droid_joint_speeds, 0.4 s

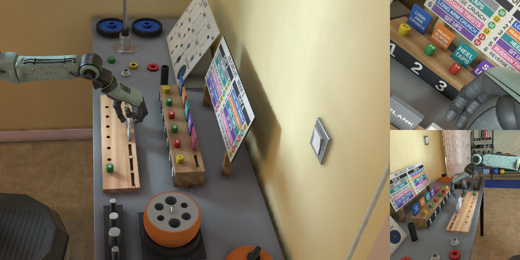R joints 0 -3 100 6 -60 -10, 557 41 106, 0 0 -100, 99 16 0, 24, tips 20 35 149, 31 78 150, 8 78 150, -14 49 79. Torso joints 825. Base. Camera 695 -1397 1254, 5 77 -63, 100 0 8

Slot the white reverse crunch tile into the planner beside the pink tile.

[0.00, 0.00, -0.18, 0.01, 0.18, -0.02, 0.92, 0.000, 0.014, 0.000, 0.000, -0.020, 0.000, 0.000, -0.017, 0.000, 0.000, 0.000, 0.000, 0.000, 0.000, 0.000, 0.000]
